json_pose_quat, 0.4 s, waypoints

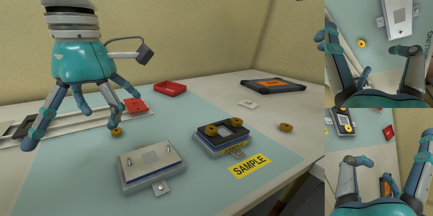R 434 -341 197, 58 50 -64, 77 -59 24, 31, tips 0 -23 112, 96 0 108, 0 22 111, -95 0 110. L 389 79 82, 0 0 -100, -67 -74 0, 58, tips 0 36 117, 96 0 109, 0 -36 116, -95 0 109. Base. Head -6 29. Camera 167 -10 220, 87 -10 -48, -11 -99 0
{"right": {"position": [0.434, -0.341, 0.197], "rotation": [0.080, -0.789, -0.445, -0.415], "gripper": 0.031, "thumb": [0.000, -0.023, 0.112], "index": [0.096, 0.000, 0.108], "middle": [0.000, 0.022, 0.111], "ring": [-0.095, 0.000, 0.110]}, "left": {"position": [0.389, 0.079, 0.082], "rotation": [0.001, 0.933, -0.360, -0.001], "gripper": 0.058, "thumb": [0.000, 0.036, 0.117], "index": [0.096, 0.000, 0.109], "middle": [0.000, -0.036, 0.116], "ring": [-0.095, 0.000, 0.109]}, "base": [0.000, 0.000, 0.000], "head": [-0.109, 0.500]}

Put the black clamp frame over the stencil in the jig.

{"right": {"position": [0.434, -0.342, 0.197], "ring": [-0.097, 0.000, 0.108]}, "left": {"position": [0.428, 0.156, 0.082], "rotation": [-0.001, 0.988, -0.152, -0.003], "index": [0.096, 0.000, 0.108], "ring": [-0.097, 0.000, 0.108]}}
